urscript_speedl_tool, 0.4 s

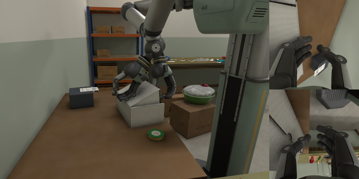R 137 258 725, 15 93 -34, 95 -3 32, 14, tips 0 -17 145, 23 15 146, 0 15 147, -23 14 146. L -64 228 655, -61 77 -20, -73 -64 -25, 11, tips 0 16 145, 23 -13 146, 0 -13 146, -23 -13 146. Base. Camera 340, 0 30 95, 100 -1 0

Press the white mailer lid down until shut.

speedl(in_tool([0.062, 0.049, -0.063, -0.06, -0.01, -0.02]), a=5) # right
rq_move(205) # right
set_thumb([0.000, -0.008, 0.002]) # right
set_index([0.000, 0.011, -0.002]) # right
set_middle([0.000, 0.010, 0.000]) # right
set_ring([0.000, 0.011, -0.002]) # right
speedl(in_tool([0.008, -0.006, -0.097, 0.45, 0.03, -0.04]), a=5) # left
rq_move(225) # left
set_thumb([0.000, 0.000, 0.000]) # left
set_index([0.000, 0.005, -0.001]) # left
set_middle([0.000, 0.006, -0.001]) # left
set_ring([0.000, 0.007, -0.001]) # left
set_base([0.000, 0.000, 0.000])
